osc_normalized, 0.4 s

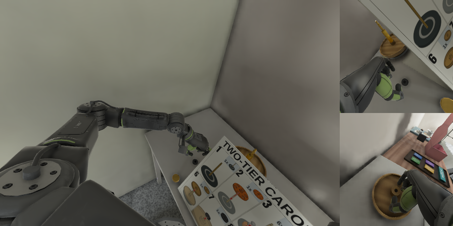R 300 -442 19, 23 -13 -97, -50 -86 0, 22, tips 17 21 106, 17 73 108, 6 44 74, -10 40 66, -21 39 59. L 418 71 71, -8 -3 -100, -49 87 1, 26, tips 16 -19 106, 16 -75 108, 7 -44 74, -10 -40 66, -21 -39 59. Base. Camera 94 38 642, 63 34 -70, 48 -88 0

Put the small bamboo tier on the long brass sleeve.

[0.000, 0.001, -0.061, 0.000, 0.000, 0.000, 0.67, 0.003, 0.006, 0.000, 0.006, -0.033, 0.000, 0.000, 0.000, 0.000, 0.000, 0.000, 0.000, 0.000, 0.000, 0.000, 0.000, 0.000, 0.000, 0.000, 0.000, 0.000, 0.46, 0.000, 0.000, 0.000, 0.000, 0.000, 0.000, 0.000, 0.000, 0.000, 0.000, 0.000, 0.000, 0.000, 0.000, 0.000, 0.000, 0.000, 0.000]
